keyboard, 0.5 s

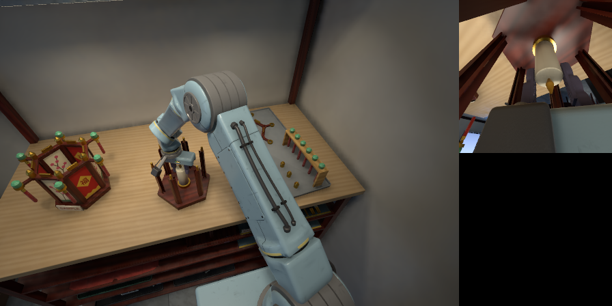R -200 638 533, -1 100 0, 98 1 -20, 36. Base. Camera 748, 0 72 69, 100 0 0

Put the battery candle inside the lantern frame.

> f11 x6
